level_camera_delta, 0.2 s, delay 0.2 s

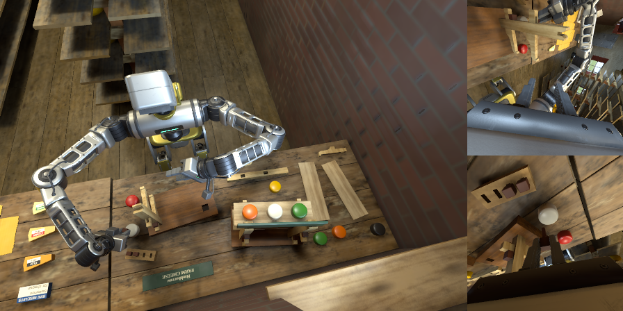R -407 987 120, 7 91 42, -99 0 17, 19. L -178 759 283, -85 53 1, -53 -85 0, 39. Base. Camera 1119, 4 90 43, 100 -4 0

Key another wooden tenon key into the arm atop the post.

R499500500500500500481 L499500500 B476502391
